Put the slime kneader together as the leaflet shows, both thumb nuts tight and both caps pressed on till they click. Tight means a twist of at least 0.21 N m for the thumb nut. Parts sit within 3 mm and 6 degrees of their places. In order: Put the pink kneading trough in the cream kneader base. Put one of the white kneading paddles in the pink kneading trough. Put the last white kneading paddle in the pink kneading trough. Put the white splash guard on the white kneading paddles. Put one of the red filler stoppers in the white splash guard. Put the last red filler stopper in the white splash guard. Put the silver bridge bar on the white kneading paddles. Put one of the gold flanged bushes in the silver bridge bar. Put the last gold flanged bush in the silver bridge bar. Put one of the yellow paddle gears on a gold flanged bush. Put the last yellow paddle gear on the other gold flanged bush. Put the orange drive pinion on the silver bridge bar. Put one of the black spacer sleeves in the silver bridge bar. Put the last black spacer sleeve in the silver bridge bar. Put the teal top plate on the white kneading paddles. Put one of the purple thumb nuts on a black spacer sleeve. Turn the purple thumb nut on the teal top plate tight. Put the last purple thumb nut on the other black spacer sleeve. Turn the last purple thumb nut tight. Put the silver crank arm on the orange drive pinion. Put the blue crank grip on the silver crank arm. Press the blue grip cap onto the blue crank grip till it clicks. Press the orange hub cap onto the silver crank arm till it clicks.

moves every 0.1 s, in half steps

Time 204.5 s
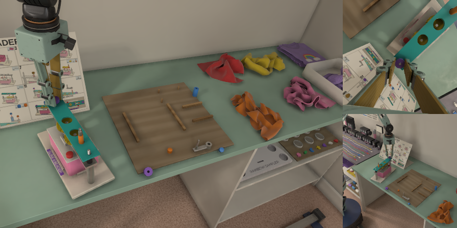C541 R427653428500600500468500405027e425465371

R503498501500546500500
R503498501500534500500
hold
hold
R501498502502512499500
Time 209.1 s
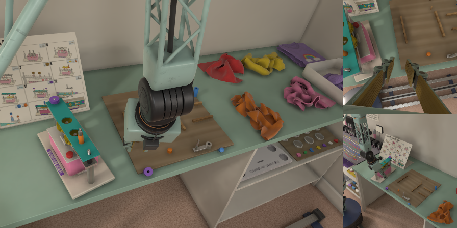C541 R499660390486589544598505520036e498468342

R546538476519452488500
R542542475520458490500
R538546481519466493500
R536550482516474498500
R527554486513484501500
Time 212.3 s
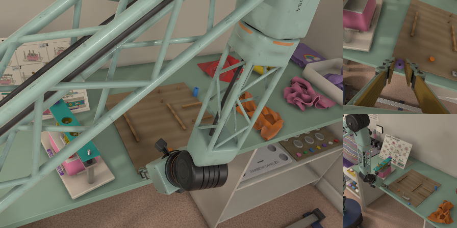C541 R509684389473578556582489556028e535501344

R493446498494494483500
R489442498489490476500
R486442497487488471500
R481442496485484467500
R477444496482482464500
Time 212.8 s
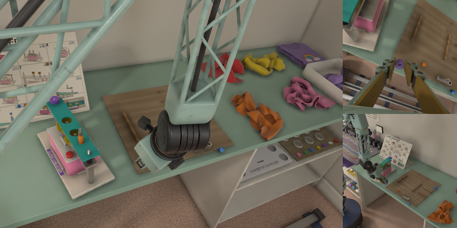C541 R506670388487588546572476565028e514480344

R472446494480480465500
R467450493479480467500
R465452492479480472500
R460456492478480476500
R455456489477480479500
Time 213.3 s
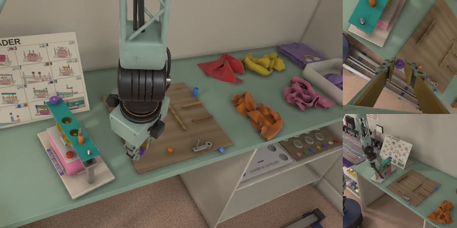C541 R497657386503595530552473581028e484462344

R453460490478478483500
R453464488478478487500
R455468489479480489500
R458476490481482494500
R460484492484484498500
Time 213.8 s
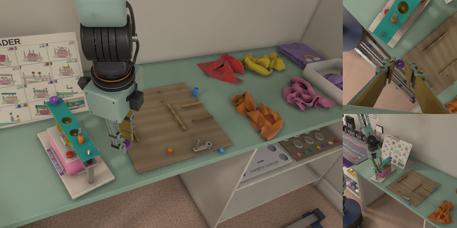C541 R486648384510598515534483592028e463452341

R462488489485486501500
R455486489485482506500
R446486488484478508500
R440484489485480510500
R442486488487482511500
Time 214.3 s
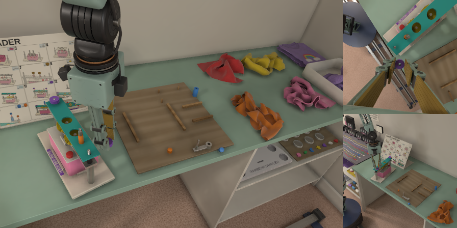C541 R474644381505600503520496598028e454449340

R442492488492486512500
R444500489495490510500
R460510492
R479516495
R493514498
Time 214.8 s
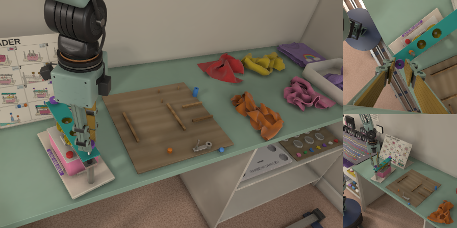C541 R464645379500600500514500599028e450449341

hold
hold
hold
R500508500
R500514500
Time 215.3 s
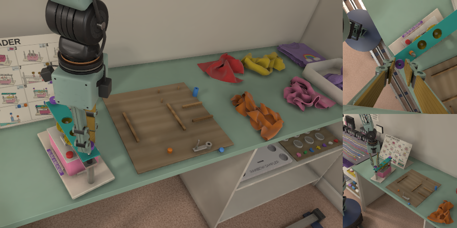C541 R464646379500600500514500599028e450450342

R500518500
R500516500
R500516500
R500516500
hold
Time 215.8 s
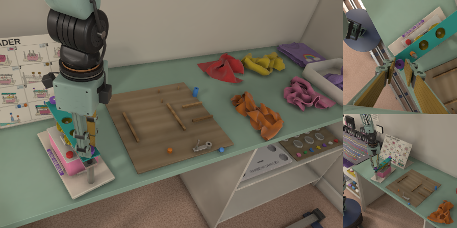C541 R464650379500600500514500599029e452453347

hold
hold
R500502500500500500510
R502502499500500500505
R504502500
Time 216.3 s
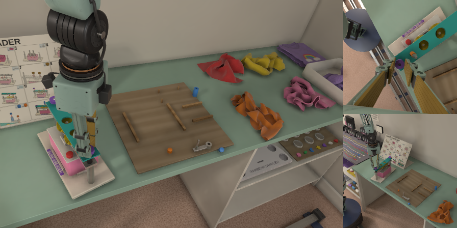C541 R464651379500600500514500599032e452453347

R506502500
hold
hold
hold
R500500500500500500466
hold
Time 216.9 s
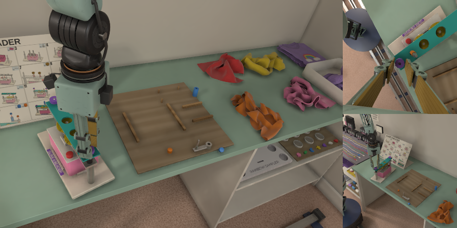C541 R465651379500600500514500599034e453453347

hold
hold
hold
hold
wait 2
R500500500500534500500
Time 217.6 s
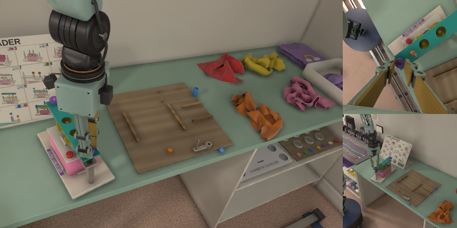C541 R465651379500600500515500599028e453453347

R500500500500570500500
R500500500500588500500
R500500500500586500500
R500500500500586500500
R500500500500584500500
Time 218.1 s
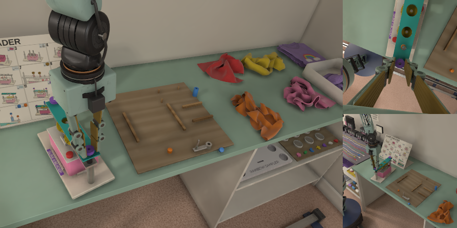C541 R465651378500600500579500561028e453453347

R501500502500582500500
R501500502500582500500
R501500502500582500500
R500500500500584500500
R500500500500584500500
